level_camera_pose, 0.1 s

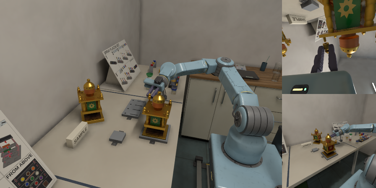R 67 422 799, -49 34 -80, 86 1 -51, 13. Base. Camera 590, 2 46 89, 100 -3 0
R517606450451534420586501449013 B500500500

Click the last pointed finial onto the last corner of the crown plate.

R517607450451534419586502449000
